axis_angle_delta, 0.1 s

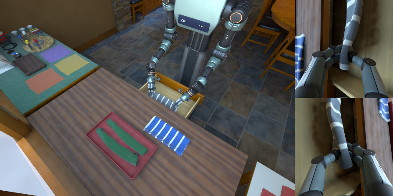R 433 -94 753, 55 50 -67, 78 -1 63, 1, tips 0 -9 144, 12 9 146, -12 10 146. L 431 129 753, 58 -38 -72, -78 0 -63, 0, tips 0 8 144, 12 -9 146, -12 -9 146. Base. Camera 1107 376 1724, -49 -38 -78, -61 79 0

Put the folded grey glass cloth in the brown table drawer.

right position: -0.3 0.0 -0.7; rotation: -0.19 -0.98 0.09 0.1; gripper: 0.0; thumb: 0.0 1.7 -0.9; index: 0.0 -1.4 -0.6; middle: 0.0 -1.4 -0.6
left position: -0.3 0.0 -0.6; rotation: 0.14 -0.98 -0.11 0.4; thumb: 0.0 -1.7 -0.9; index: 0.0 1.5 -0.7; middle: 0.0 1.4 -0.6
base: 0.0 0.0 0.0
